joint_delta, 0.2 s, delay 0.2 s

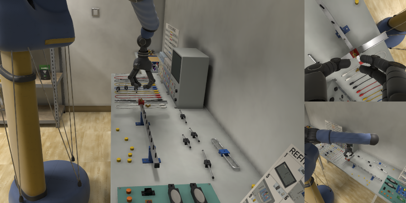R joints 41 93 -70 133 -66 -18 18, 368 -535 175, -1 1 -100, -32 95 1, 22, tips 0 -23 159, 15 21 160, -15 21 160. Torso joints 901. Base. Camera -605 -1659 676, 64 68 -37, 74 -67 6

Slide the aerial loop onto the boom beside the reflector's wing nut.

R499501499498503501496500t500500500i500500500m500500500 B497492500
